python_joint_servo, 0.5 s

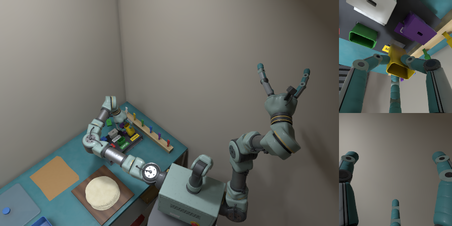R joints 164 -16 33 57 33 -147 165, 229 -145 982, 96 21 18, 27 -86 -44, 142, tips 0 -82 147, 71 41 147, -71 41 147. L joints 106 89 -101 86 -105 110 3, 377 548 152, 9 -34 -93, 77 62 -15, 26, tips 0 20 146, 17 -10 145, -20 -12 146. Torso joints 381. Base. Camera -511 -8 1533, 62 19 -76, 37 -93 7
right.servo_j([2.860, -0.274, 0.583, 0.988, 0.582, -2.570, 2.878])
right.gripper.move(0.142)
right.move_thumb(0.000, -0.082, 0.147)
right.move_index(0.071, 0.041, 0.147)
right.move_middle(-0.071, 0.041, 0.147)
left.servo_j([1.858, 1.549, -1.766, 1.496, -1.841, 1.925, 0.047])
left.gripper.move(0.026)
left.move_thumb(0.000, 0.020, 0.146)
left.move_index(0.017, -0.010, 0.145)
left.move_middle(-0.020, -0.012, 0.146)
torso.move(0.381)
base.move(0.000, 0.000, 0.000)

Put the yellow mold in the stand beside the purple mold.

left.servo_j([1.824, 1.565, -1.781, 1.496, -1.792, 1.846, 0.058])
left.gripper.move(0.011)
left.move_thumb(0.000, 0.009, 0.141)
left.move_index(0.005, -0.004, 0.140)
left.move_middle(-0.005, -0.001, 0.139)
